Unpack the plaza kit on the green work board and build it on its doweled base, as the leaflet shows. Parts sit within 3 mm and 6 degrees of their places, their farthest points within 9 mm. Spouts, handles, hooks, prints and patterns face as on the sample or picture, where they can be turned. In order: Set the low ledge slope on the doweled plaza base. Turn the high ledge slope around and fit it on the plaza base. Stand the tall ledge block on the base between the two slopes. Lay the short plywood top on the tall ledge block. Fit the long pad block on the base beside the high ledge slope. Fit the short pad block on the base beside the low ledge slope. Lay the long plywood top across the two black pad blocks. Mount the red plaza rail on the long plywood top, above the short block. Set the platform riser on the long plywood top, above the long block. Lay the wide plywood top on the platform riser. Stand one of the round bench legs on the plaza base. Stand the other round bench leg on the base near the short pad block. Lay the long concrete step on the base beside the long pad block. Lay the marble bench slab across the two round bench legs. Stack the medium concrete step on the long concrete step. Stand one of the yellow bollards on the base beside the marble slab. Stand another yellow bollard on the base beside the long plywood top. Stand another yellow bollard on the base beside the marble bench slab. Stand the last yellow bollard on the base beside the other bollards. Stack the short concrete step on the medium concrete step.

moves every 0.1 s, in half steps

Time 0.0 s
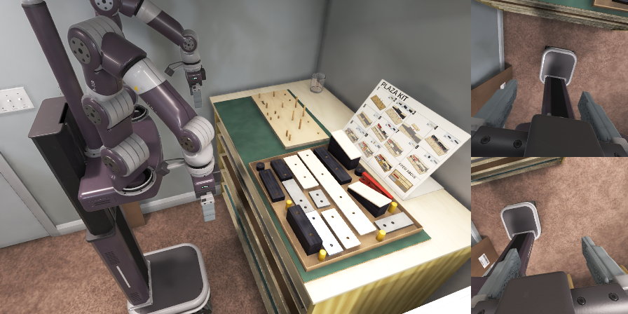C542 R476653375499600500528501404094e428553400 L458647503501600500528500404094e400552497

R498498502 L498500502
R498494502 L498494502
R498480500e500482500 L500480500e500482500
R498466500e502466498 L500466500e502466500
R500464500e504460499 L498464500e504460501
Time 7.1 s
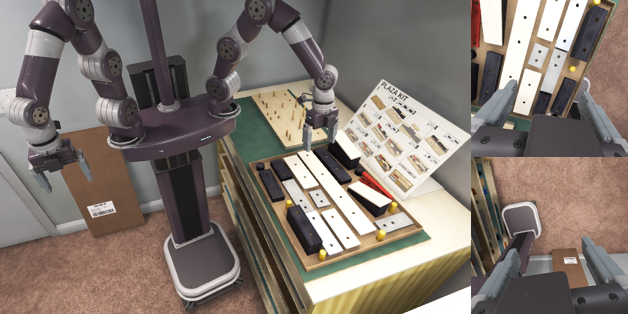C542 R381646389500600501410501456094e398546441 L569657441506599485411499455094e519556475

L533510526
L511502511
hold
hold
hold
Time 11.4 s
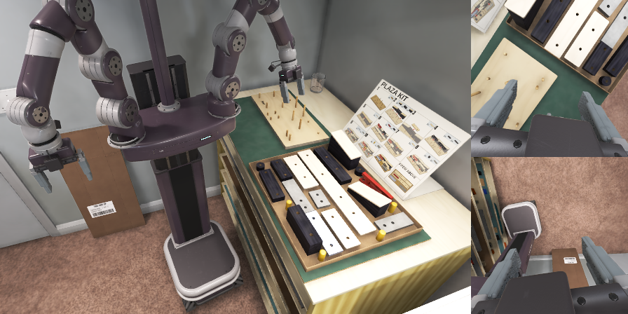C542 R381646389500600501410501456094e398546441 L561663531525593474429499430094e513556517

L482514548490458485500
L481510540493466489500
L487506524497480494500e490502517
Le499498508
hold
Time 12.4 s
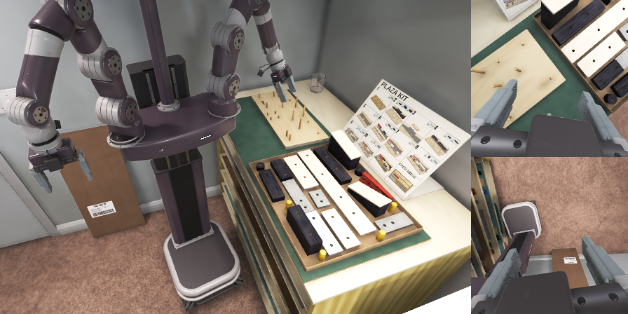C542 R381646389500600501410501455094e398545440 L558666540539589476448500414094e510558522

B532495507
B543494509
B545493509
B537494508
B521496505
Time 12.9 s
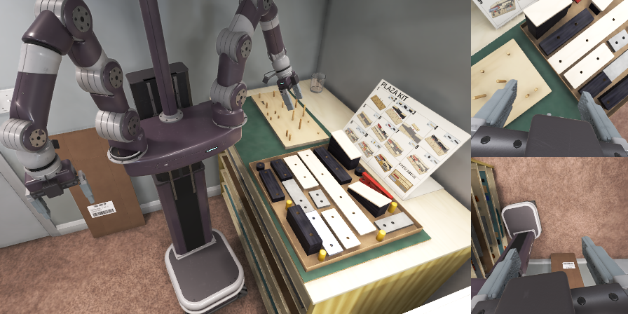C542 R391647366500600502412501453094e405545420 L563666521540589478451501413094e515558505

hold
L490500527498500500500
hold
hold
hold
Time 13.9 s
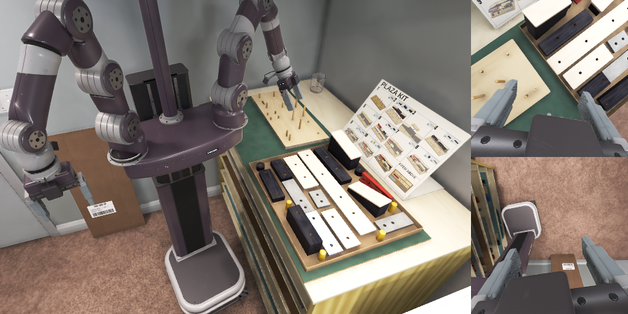C542 R391646367500600501412501453094e405545419 L563666523540589478451500413094e515558504

L498500500503500506474
L497502496508500515500
L492502497516500530500
L492504499523500541500
L499508494525502544500
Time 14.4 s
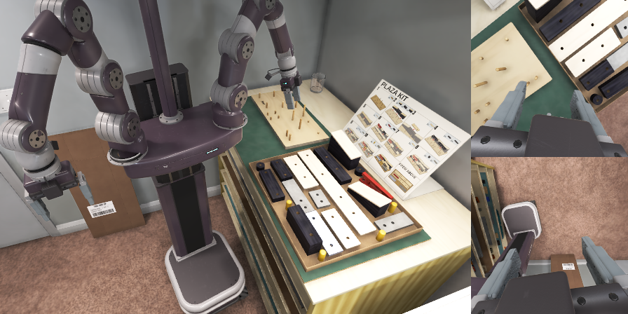C542 R391646367500600501412501453094e405545419 L561666523525596486451500413068e518556501

L511514481523506539500
L532524458519510527500
L549534436510514513500
L557538419503516504500
L560540413500518502500
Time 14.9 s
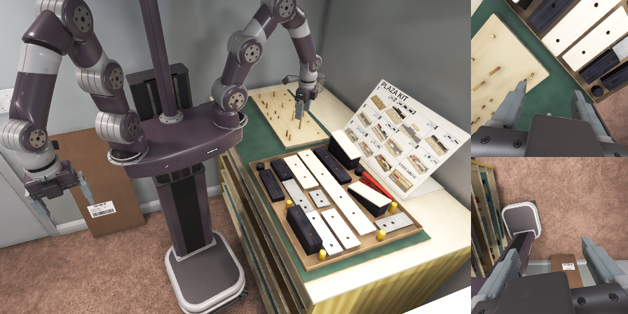C542 R391646367500600501412501453094e405545419 L571673511500600501443501418068e533560493

L562542413500518500500
L564544414498518498500
L564542414498518498500
L564540414498516498500
L562540415498516498500
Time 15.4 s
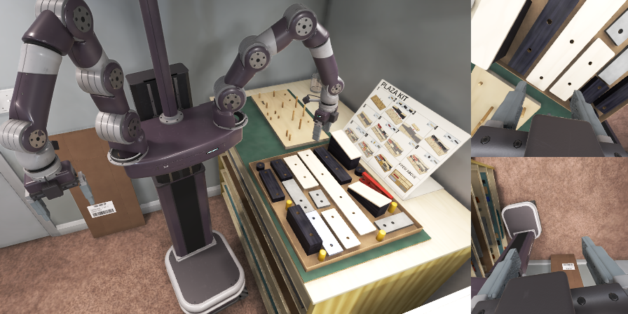C542 R391646367500600501412501453094e405545419 L588685488500600501430501429068e548570482

L562542413496518497500
L564542414496518497500
L564540416498518498500
L564540416498518498500
L564542414498518498500
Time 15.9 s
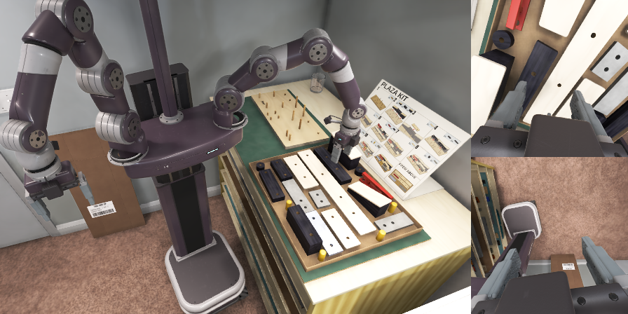C542 R391646367500600501412501453094e405545419 L604696465500600501419501441068e560585469

L564542414498518500500
L562540415498518500500
L557538423498516498500
L551534432496514497500
L539522451496510497500
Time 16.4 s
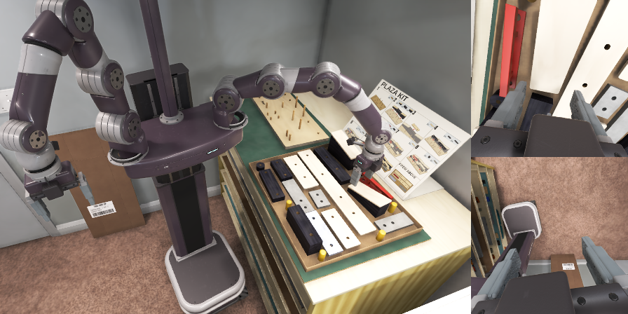C542 R391646367500600501412501453094e405545419 L620707444500600501411500454068e567606456

L522512471498506498500
L510504487
hold
hold
hold
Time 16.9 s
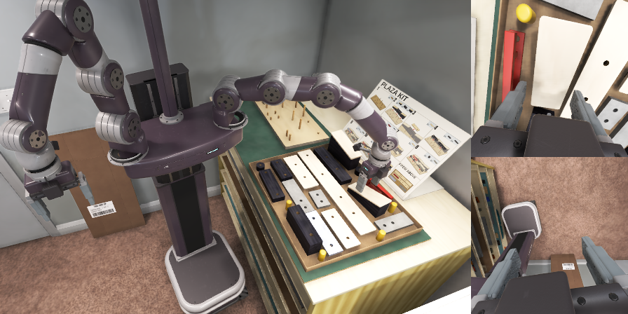C542 R391646367500600501412501453094e405545419 L623709439501600500410501456068e568612454

hold
hold
L496496503
hold
hold
hold
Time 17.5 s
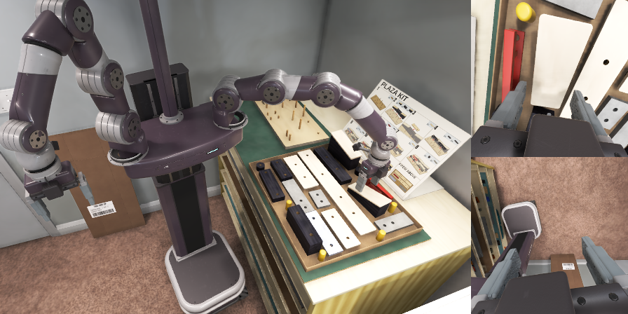C542 R391646367500600501412501453094e405545419 L623709440501600500410501456068e568611454

L498506500
L496516497500502500500
L496524497
L498526500
L498526500
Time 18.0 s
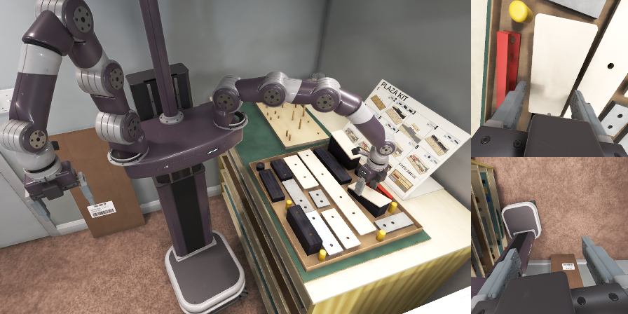C542 R391646367500600501412501453094e405545419 L623714439500600500410500457068e568616454

L496524501
L498516502498500498500
L498508502
hold
hold
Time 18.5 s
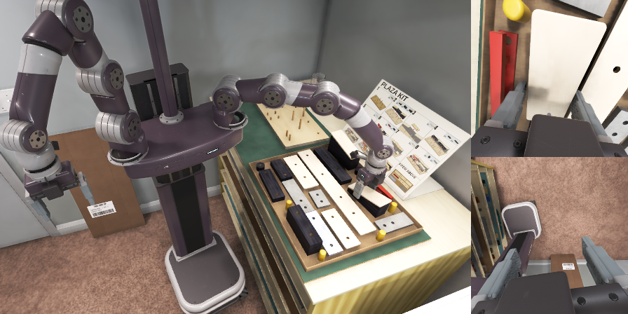C542 R391646367500600501412501453094e405545419 L623718439501600500410501457068e569619454

L498496502500500500460
L498498502500500500460
L498498502500500500490
L498498502500500500490
L498498500500500500490
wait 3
L498486502
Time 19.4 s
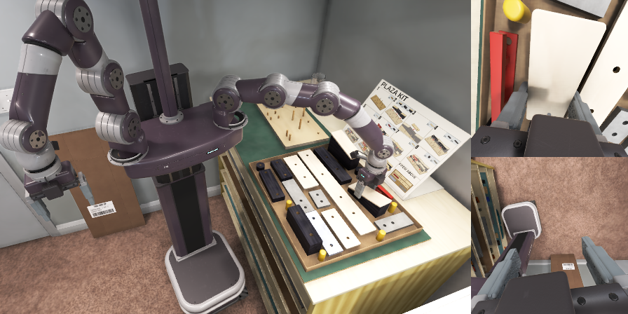C542 R391646367500600501412501453094e405545419 L623718439501600500410501457059e569619454

L496470501
L496442501
L494420501
L494408501
L494406501
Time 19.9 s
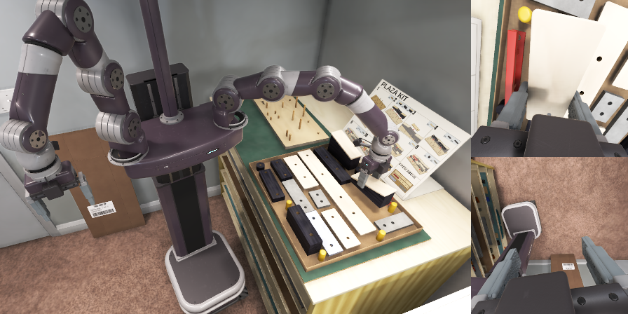C542 R391646367500600501412500453094e405545419 L622701439501600500410501457059e567606454

L494408501
L496414501
L496434501
L496456501
L498478502
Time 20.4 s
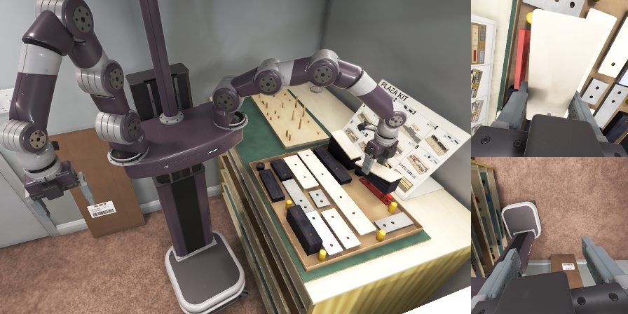C542 R391646367500600501412501453094e405545419 L622685439501600500410501457059e563594455

L498490502
hold
hold
B498500500
B491502500
B480504500
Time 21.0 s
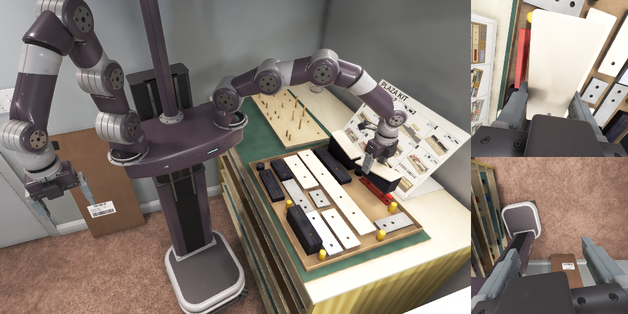C542 R391646367500600501412501453094e405545420 L622685440501600500410501457059e562593457

B468506500
B458507501
B450508501
B443510501
B438511501
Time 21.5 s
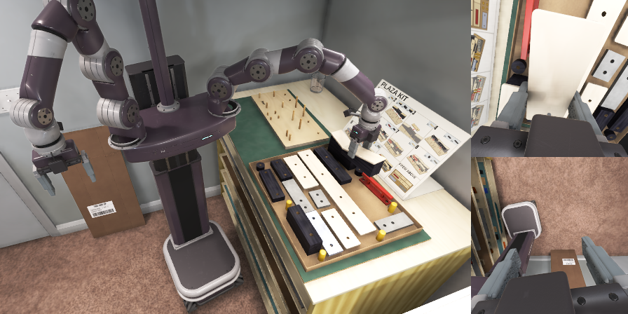C542 R383646390500600501412501452094e398545442 L614684464501600500410500457059e555593479

B435511501
B433511501
B432512501
B434512501
B438511501
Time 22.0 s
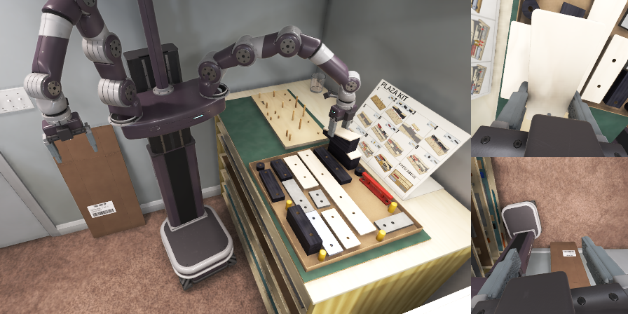C542 R373646424500600501412501452094e387545475 L603684498501600500410501457059e544593513

B444510501
B451509501
B460507501
B469505500
B479503500
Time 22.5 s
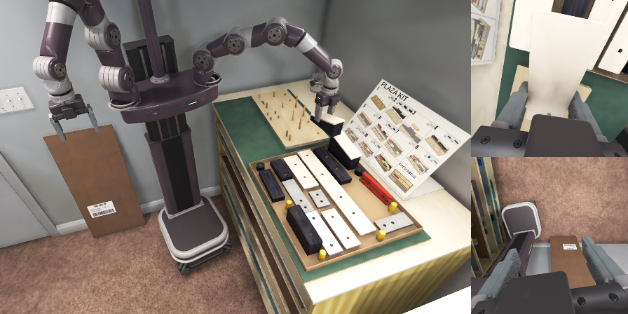C542 R365646448500600501412500452094e379545499 L595684522501600499410500456059e536593537

B490502500
hold
hold
hold
hold
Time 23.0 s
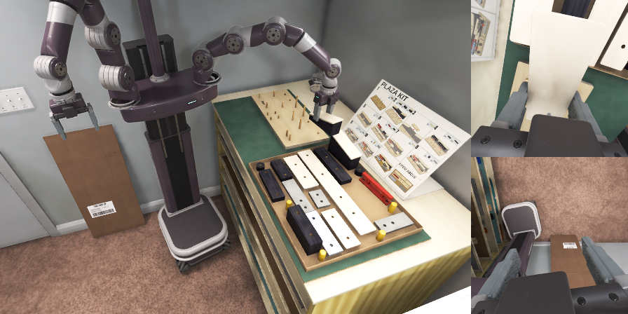C542 R365646449500600501412501452094e378545501 L595685524501600500410500456059e535593539

hold
hold
hold
hold
hold
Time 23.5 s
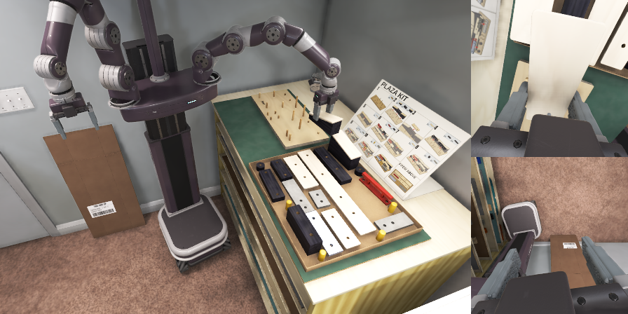C542 R364646449500600501412500452094e378545501 L594684524501600500410500456059e535593539

hold
L494496513
L490496529
L487498555500502498500
L484498577500504498500
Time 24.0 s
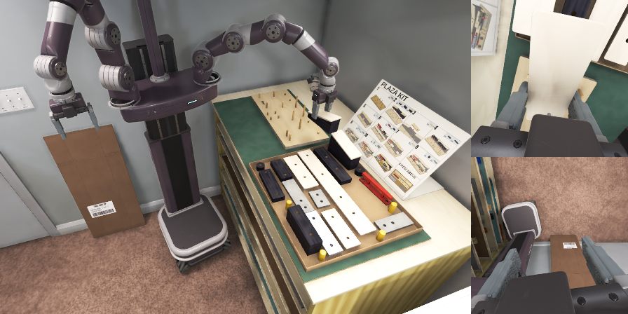C542 R365646449500600501412501452094e378545501 L593685530501600500410501457059e535591542

L480500594500504500500
L477500602500504500500
L476502606502504500500
L476502606502504500500
L476502608500504500500
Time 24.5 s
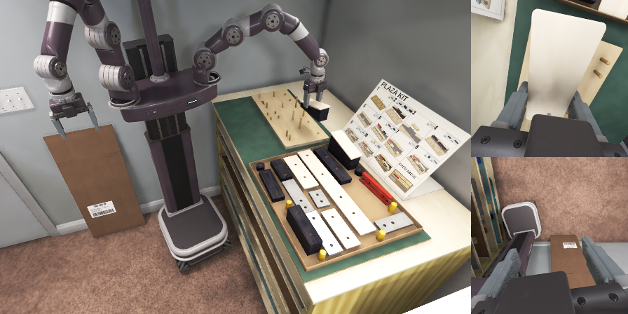C542 R365646449500600501412501452094e378545501 L589686556501600500408501461059e533586557

L476502608500504500500
L478500608500504500500
L476502606502504500500
L476502606502504500500
L478502606502506500500
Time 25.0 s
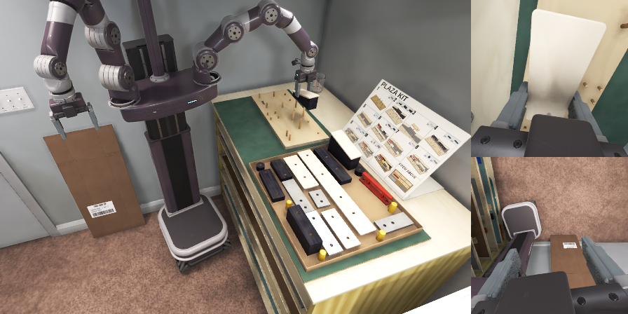C542 R364646449500600501412501452094e378545501 L583688584501600500407501464059e531585573

L478502606
L476502606500504500500
L478500606500504500500
L478502606500504498500
L478506606502504498500
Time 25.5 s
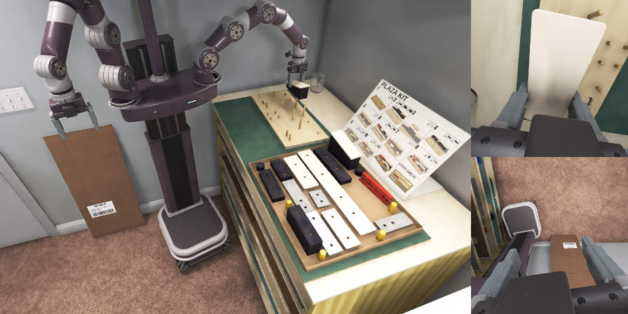C542 R364646449500600501412501452094e378545501 L578689613501600500405501468059e528589589

L478512604502504500500
L479528596502504500500
L483548584500504500500
L488564563
L493570539500502498500
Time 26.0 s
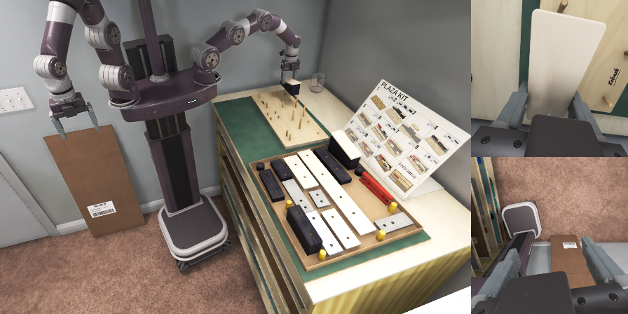C542 R364646450500600501412501452094e378545501 L573699637500600500404500472059e526604603

L496556518
L497534506
L498514500
hold
hold
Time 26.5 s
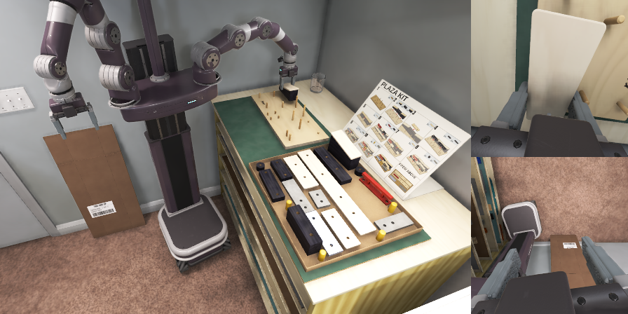C542 R364646449500600501412501452094e378545501 L573708640501600500404501472059e526612605

hold
hold
hold
L501496496
hold
hold
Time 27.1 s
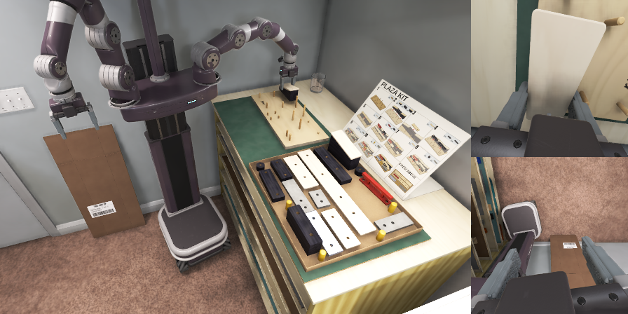C542 R364646449500600501412501452094e378545501 L573708639501600500404501472059e526612605

hold
L498498498
L499502496
L501506496
L500506498
L498506498
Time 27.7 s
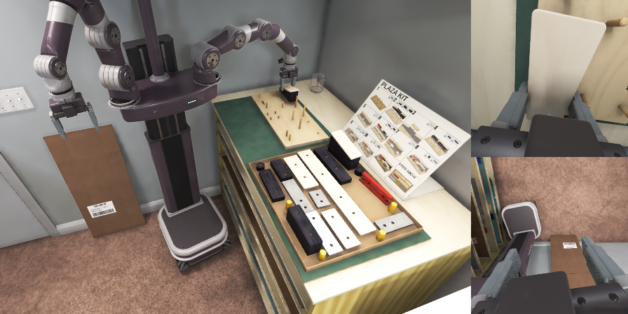C542 R364646449500600501412501452094e378545501 L573710639501600500404501472059e527613605

L498506498500500500500
L498508498
L498508498
L498510498
L498512498
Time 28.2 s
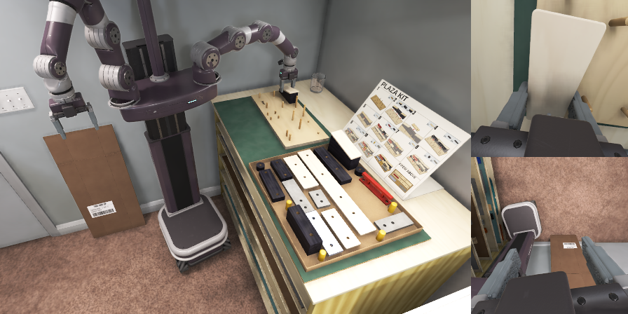C542 R364646449500600501412501452094e378545501 L573713639500600500404501472059e527616605

L498512498
L500514498
L500514498
L498516498
L498520498
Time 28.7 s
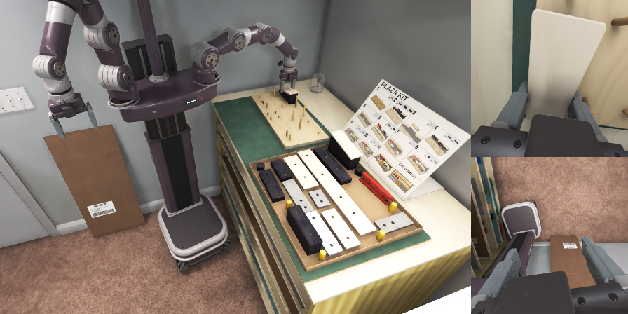C542 R364646449500600501412501452094e378545501 L573714639500600500404501472059e527618605

L498526498
hold
L499520496
L499516496
L499510496
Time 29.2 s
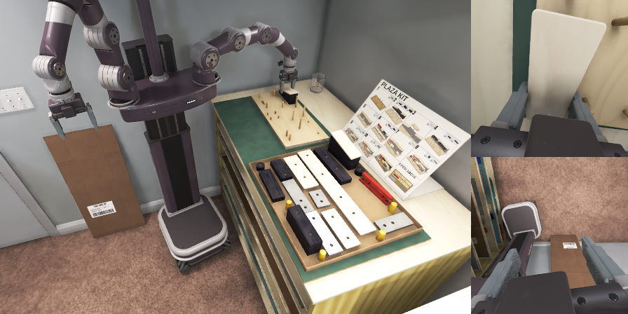C542 R364646449500600501412501452094e378545501 L573714639501600501404501472059e527618605

L498506498
L498500498
L498498498
hold
hold
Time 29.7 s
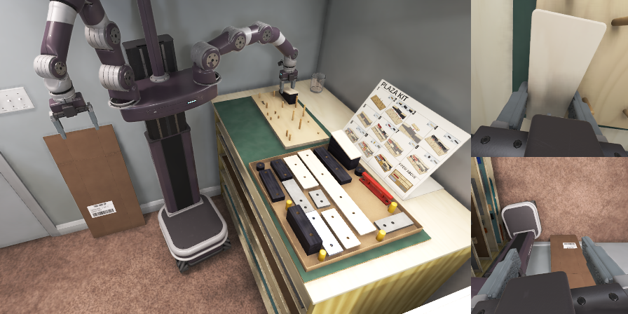C542 R364646449500600501412500452094e378545501 L573714639501600500404501472059e527617605

L498498498500500500510
L498498498500500500508
hold
L498498498
hold
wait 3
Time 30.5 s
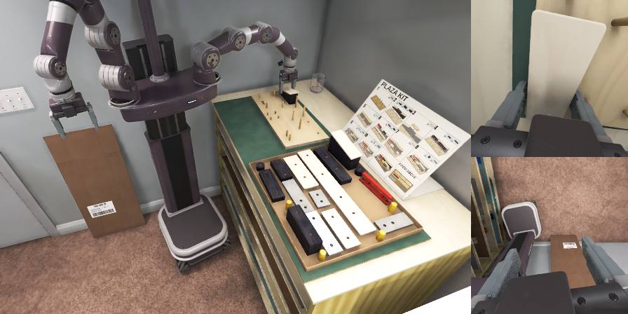C542 R364646449500600501412501452094e378545501 L573714639501600500404501472067e527617605

L500486498
L498468498
L498446498
L498432498
L498438498
